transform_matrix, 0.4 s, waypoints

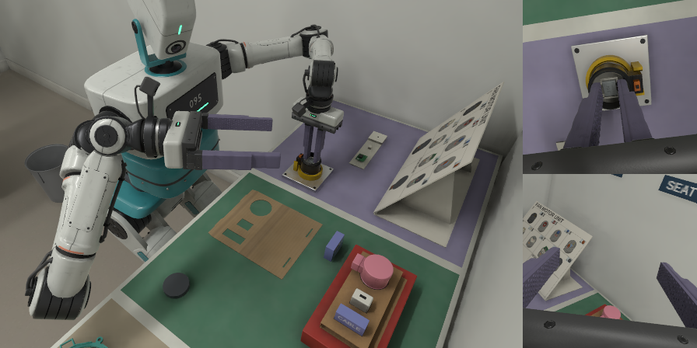R 444 -173 1166, 85 52 -7, 52 -83 19, 128. L 417 163 877, 1 0 -100, -99 11 -1, 20. Base. Camera 660 -604 1531, -35 65 -68, 88 48 1
right matrix: -0.040 0.522 0.852 0.444 0.201 -0.831 0.518 -0.173 0.979 0.192 -0.072 1.166; gripper: 0.128
left matrix: -0.115 -0.993 0.006 0.417 -0.993 0.115 -0.004 0.163 0.003 -0.006 -1.000 0.877; gripper: 0.020
base: 0.000 0.000 0.000

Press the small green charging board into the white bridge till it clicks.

left matrix: 0.164 -0.977 0.135 0.438 -0.983 -0.174 -0.063 0.188 0.085 -0.122 -0.989 0.910; gripper: 0.035
